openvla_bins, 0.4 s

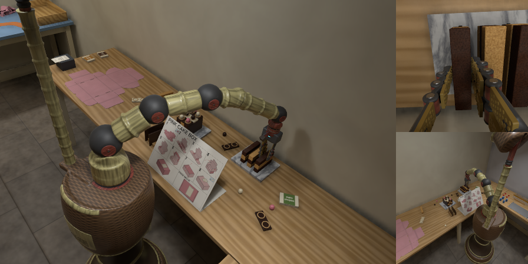R 367 125 1609, -7 76 65, -68 -51 52, 30. Base. Camera 1222, 7 -76 -65

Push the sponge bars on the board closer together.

130 117 119 128 128 128 61 128 128 128
